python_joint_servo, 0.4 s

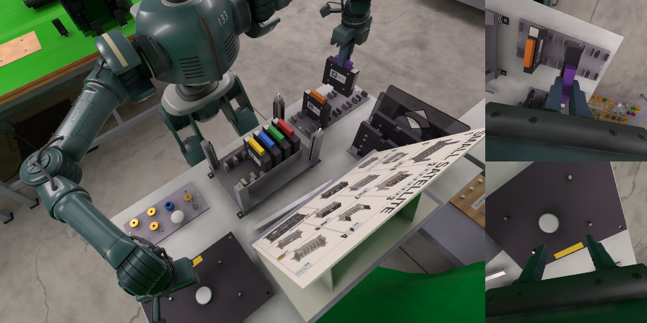R joints 88 53 -90 71 -90 88 -146, 544 -387 113, 0 0 -100, -27 -96 0, 62. L joints 105 87 -87 129 -78 103 -131, 312 350 211, 0 0 -100, -9 100 0, 14. Torso joints 364. Base. Camera 731 -255 763, -49 23 -84, 57 81 -11
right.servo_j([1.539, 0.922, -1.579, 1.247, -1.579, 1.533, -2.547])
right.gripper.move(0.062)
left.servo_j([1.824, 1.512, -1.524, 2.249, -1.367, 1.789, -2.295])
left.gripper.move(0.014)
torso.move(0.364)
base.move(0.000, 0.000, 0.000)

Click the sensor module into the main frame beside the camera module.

right.servo_j([1.538, 0.922, -1.579, 1.248, -1.579, 1.531, -2.547])
left.servo_j([2.058, 1.259, -1.560, 2.205, -1.154, 1.848, -1.559])
left.gripper.move(0.000)
